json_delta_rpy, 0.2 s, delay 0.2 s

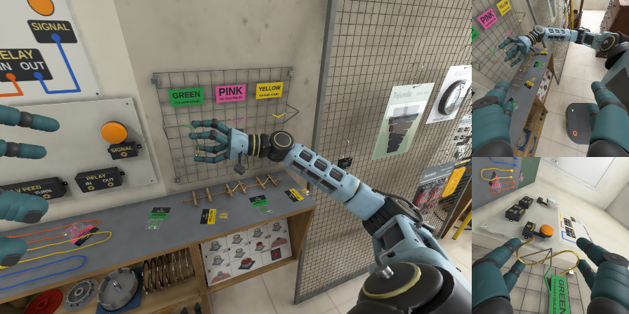R 544 -202 296, 53 85 7, -36 15 92, 79, tips 19 -50 131, 19 45 132, -19 49 131, -19 -47 131. L 333 33 429, 8 -77 -63, -100 -2 -9, 112, tips 19 66 131, 19 -66 131, -19 -66 131, -19 66 131. Base. Head -33 32. Camera 128 -50 524, 71 -46 -54, -55 -84 0

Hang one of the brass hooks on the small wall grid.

{"right": {"position": {"x": 14.8, "y": -3.6, "z": 0.4}, "rotation": {"roll": 0.0, "pitch": 0.0, "yaw": -0.6}, "grip": 0.69}}
